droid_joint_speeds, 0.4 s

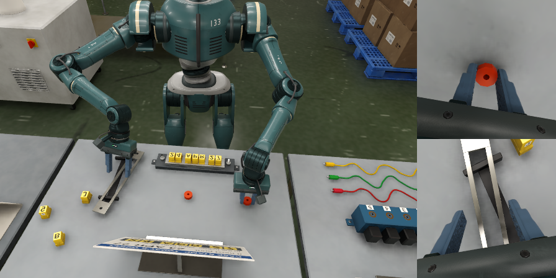R joints 64 56 -81 107 -131 75 74, 502 -280 63, 39 -12 -91, -30 -95 0, 61. L joints 68 18 -76 51 -110 81 26, 595 168 17, 1 -1 -100, -9 -100 1, 27. Torso joints 466. Base. Camera 1100 9 822, -71 3 -71, 2 100 2

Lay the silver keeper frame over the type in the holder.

[-0.05, -0.05, -0.12, -0.09, -0.11, -0.13, 0.09, 0.45, 0.00, 0.00, 0.00, 0.00, 0.00, 0.00, 0.00, 0.99, 0.001, 0.000, 0.000, 0.000]
